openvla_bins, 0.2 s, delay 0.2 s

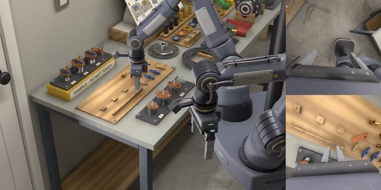R -25 -42 2048, 1 82 58, 5 -58 82, 19. L 169 134 1368, 2 82 58, -21 -56 80, 110. Base. Camera 1210, -1 -82 -58

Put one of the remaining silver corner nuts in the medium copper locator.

128 128 128 128 128 128 44 128 128 128 128 128 128 255 128 128 128
